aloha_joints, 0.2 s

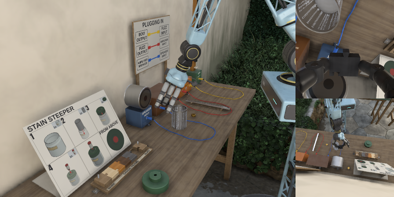R joints 5 27 -2 134 -27 -5 -68, 624 -54 188, 40 -2 -92, 2 100 -1, 50, tips 0 -38 176, 30 108 171, 0 35 178, -30 95 176. Torso joints 650. Camera 452 1069 690, 21 -89 -40, -97 -22 -3
[0.081, 0.476, -0.034, 2.340, -0.471, -0.095, -1.180, 0.33, 0.000, -0.038, 0.176, 0.030, 0.108, 0.171, 0.000, 0.035, 0.178, -0.030, 0.095, 0.176, 0.650]

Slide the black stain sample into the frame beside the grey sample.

[0.007, 0.517, -0.029, 2.299, -0.566, -0.102, -1.275, 0.23, 0.000, -0.018, 0.171, 0.030, 0.108, 0.171, 0.000, 0.005, 0.169, -0.030, 0.095, 0.176, 0.650]
